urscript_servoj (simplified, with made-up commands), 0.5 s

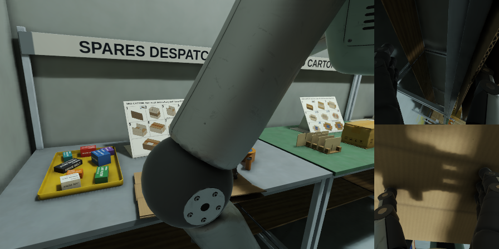R joints 70 18 -114 84 -56 -17 -104, 454 -78 847, 1 2 -100, -18 -98 -2, 126, tips 0 -77 144, 23 74 147, 0 74 147, -23 74 147. L joints 19 28 -115 71 57 -7 -129, 357 49 772, 73 -55 -41, 32 -26 91, 126, tips 0 75 145, 23 -74 147, 0 -74 147, -23 -74 147. Torso joints 925. Base. Camera 17 515 1247, 70 -67 -25, -68 -73 3
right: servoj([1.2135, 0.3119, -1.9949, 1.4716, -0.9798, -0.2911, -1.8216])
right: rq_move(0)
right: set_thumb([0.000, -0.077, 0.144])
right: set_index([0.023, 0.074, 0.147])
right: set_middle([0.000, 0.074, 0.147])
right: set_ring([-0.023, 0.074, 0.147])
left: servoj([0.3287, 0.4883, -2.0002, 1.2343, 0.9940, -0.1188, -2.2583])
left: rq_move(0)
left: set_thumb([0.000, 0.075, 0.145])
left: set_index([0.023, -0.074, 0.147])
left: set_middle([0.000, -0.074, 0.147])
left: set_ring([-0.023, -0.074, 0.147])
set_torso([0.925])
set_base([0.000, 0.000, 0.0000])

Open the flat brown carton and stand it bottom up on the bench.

right: servoj([1.2089, 0.2977, -2.0022, 1.4570, -0.9891, -0.2915, -1.8235])
right: rq_move(16)
right: set_thumb([0.000, -0.071, 0.147])
right: set_index([0.023, 0.073, 0.147])
right: set_ring([-0.023, 0.073, 0.147])
left: servoj([0.3671, 0.5126, -1.9815, 1.2216, 0.9466, -0.0975, -2.2090])
left: set_thumb([0.000, 0.081, 0.142])
left: set_index([0.023, -0.074, 0.146])
set_base([0.000, 0.000, -0.0002])
